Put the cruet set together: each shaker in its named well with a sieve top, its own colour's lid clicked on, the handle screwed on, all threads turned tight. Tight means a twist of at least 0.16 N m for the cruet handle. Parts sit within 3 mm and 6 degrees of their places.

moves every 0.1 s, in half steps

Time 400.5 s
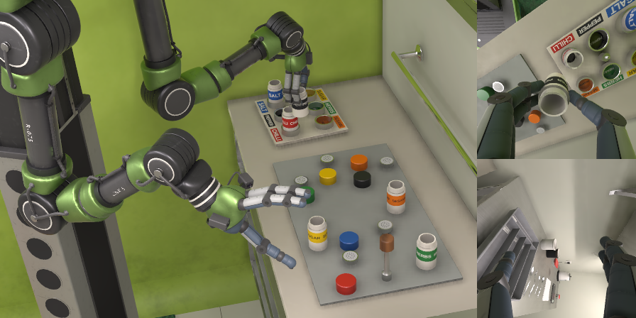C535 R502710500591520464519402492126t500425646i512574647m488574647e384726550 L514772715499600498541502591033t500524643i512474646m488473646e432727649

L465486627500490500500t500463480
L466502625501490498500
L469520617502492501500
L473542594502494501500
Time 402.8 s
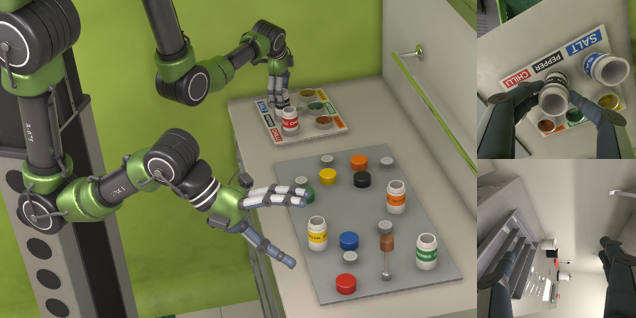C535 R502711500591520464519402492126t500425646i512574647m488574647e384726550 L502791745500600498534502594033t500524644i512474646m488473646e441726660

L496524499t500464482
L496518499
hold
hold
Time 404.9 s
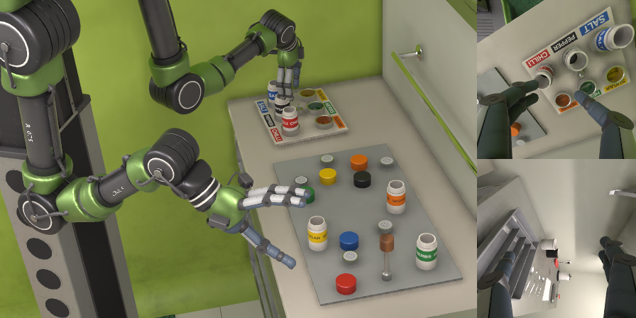C535 R502711500591520464519402492126t500425646i512574647m488574647e384726550 L511777729500600501540500592054t500536645i512465646m488465646e437727654

L563498376500514500500
L563500376498514499500
L565500377498514499500
L565500377498512499500
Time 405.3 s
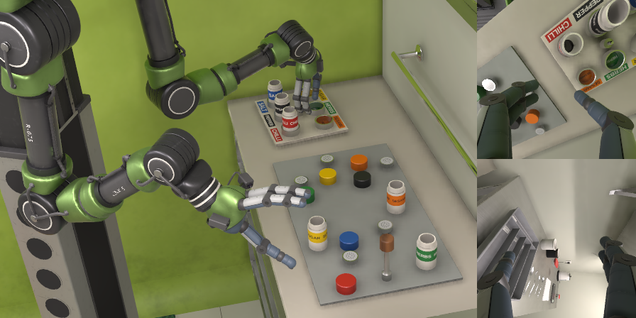C535 R502710500591520464519402492126t500425646i512574647m488574647e384726550 L522777709500600501547499588054t500536645i512465646m488465646e435727650

L563500376498512499500
L564500374498512499500
L564500374498514499500
L566500375498514499500
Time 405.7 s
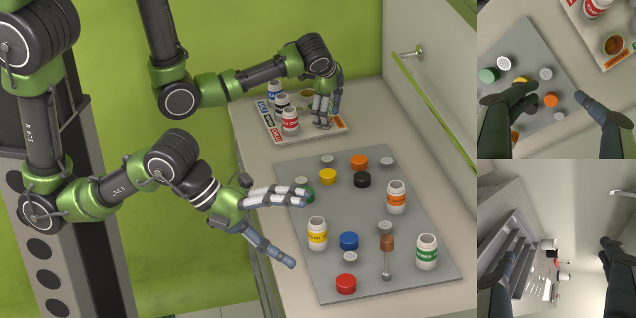C535 R502710500591520464519402492126t500425646i512574647m488574647e384726550 L534777688500600501553499585054t500536645i512465646m488465646e437727650

L565498377498512499500
L565498377498512499500
L565498377498512499500
L563500376500514500500
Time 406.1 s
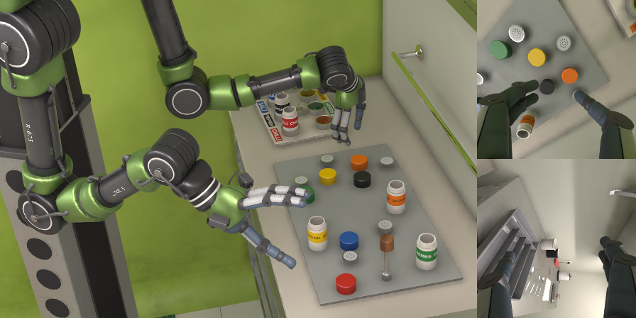C535 R502710500591520464519402492126t500425646i512574647m488574647e384726550 L545777667500600501559499581054t500536645i512465646m488465646e444726649

L563498376500514500500
L563498376500514500500
L565498377498512499500
L562500380497512500500
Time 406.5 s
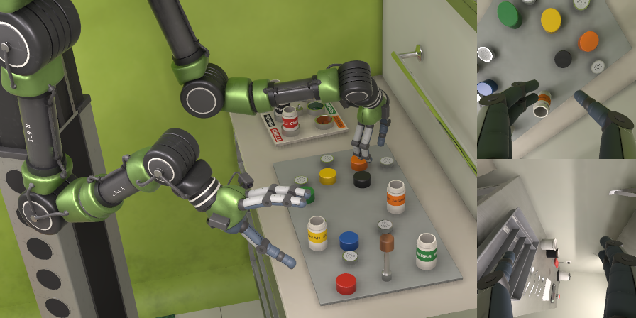C535 R502710500591520464519402492126t500425646i512574647m488574647e384726550 L556777647500600501565499576054t500536645i512465646m488465646e454724645

L555502390497510500500
L547504406498510499500
L534512431
L518520457498506499500
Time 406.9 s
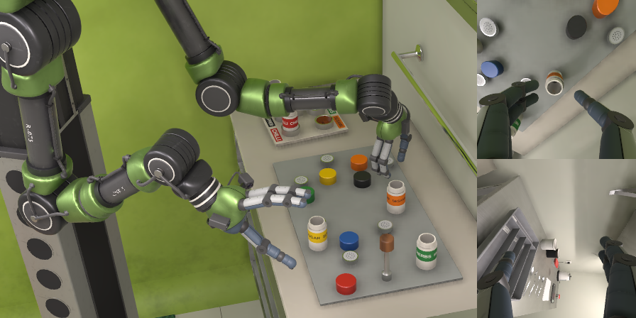C535 R502711500591520464519402492126t500425646i512574647m488574647e383726550 L565778632500600500569500573054t500536645i512465646m488465646e464721640

L508518479
L500510493500502500500
hold
hold
hold
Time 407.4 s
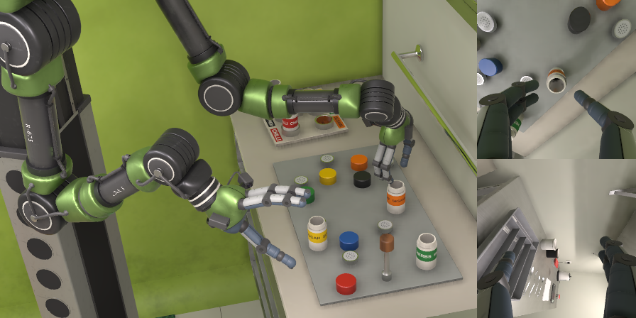C535 R502710500591520464519402492126t500425646i512574647m488574647e383726550 L565780630500600500570500572054t500536645i512465646m488465646e466720639

L497500498
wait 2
L498524499
L501546498
L501568498
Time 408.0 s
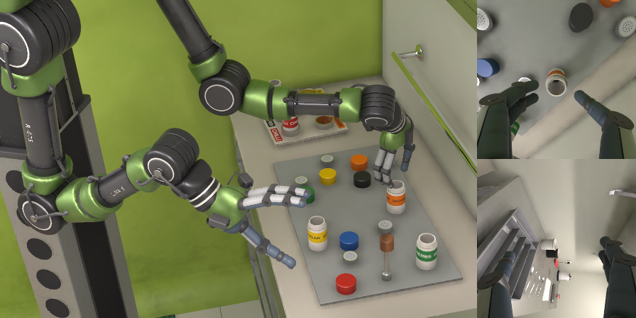C535 R502710500591520464519402492126t500425646i512574647m488574647e383726550 L566784630500600500570500572054t500536645i512465646m488465646e467720639

L500570497t500496500i500504500m500504500
L497562498t500489500i500511500m500511500
L494548498t500488498i500509499m500509499
L496528499t500498500i500501500m500502500
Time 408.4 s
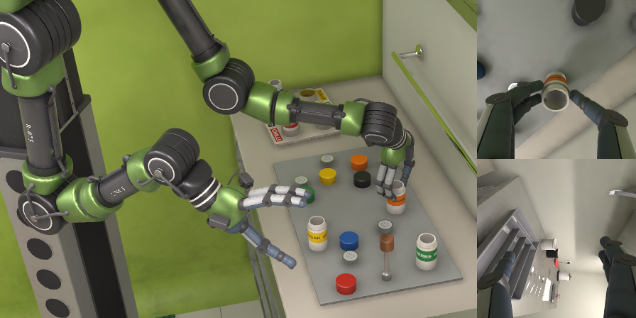C535 R502710500591520464519402492126t500425646i512574647m488574647e384726550 L566794630500600500570500572038t500528645i512473646m488472646e469719638

L496512499t500497500i500502500m500502500
Lt500479493i500516496m500517496
Lt500462481i500531489m500531488
Lt500456473i500536484m500537483
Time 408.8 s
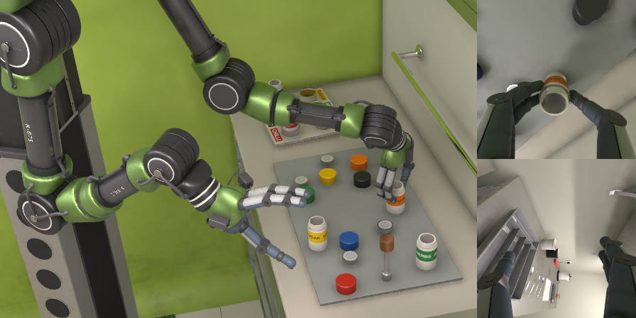C535 R502710500591520464519402492126t500425646i512574647m488574647e383726550 L566795630500600500570500572034t500524643i512474646m488473646e469719638

Lt500459475i500536484m500537483
Lt500459476i500538483m500539482
L496496499
L493476507500498500500
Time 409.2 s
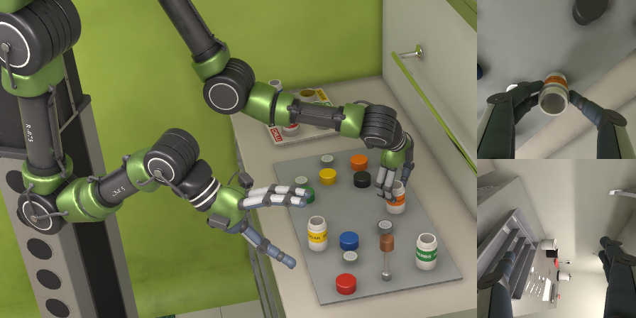C535 R502710500591520464519402492126t500425646i512574647m488574647e383726550 L566795630500600500570500572033t500524643i512474646m488473646e469719638

L489456522500496500500
L481448555500490500500
L470454589500484500500
L461466614500480500500
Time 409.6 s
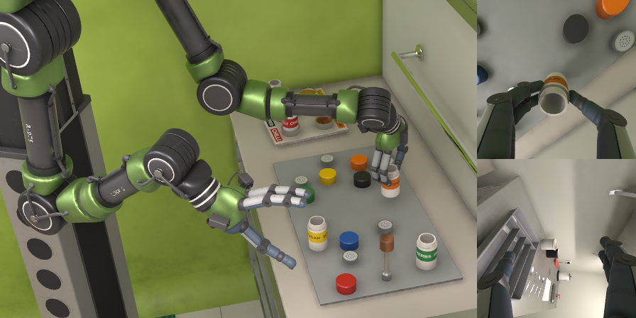C535 R502710500591520464519402492126t500425646i512574647m488574647e383726550 L563787640500600500565500576033t500524643i512474646m488473646e465721641

L458476627500478500500
L455484630500478500500
L455488630500478500500
L456490628500478500500
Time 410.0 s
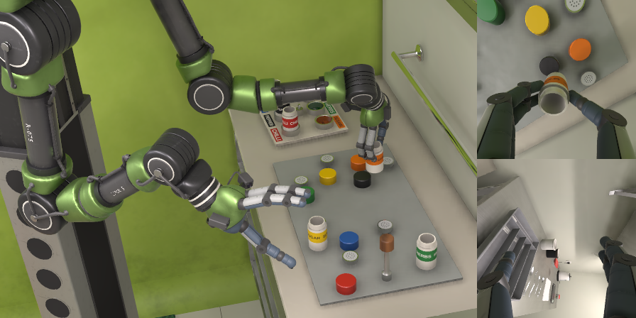C535 R502710500591520464519402492126t500425646i512574647m488574647e383726550 L556785662500600499555501584033t500524643i512474646m488473646e458723647

L456490628500476500500
L458490629502476501500
L457490631502476501500
L457488631502478501500
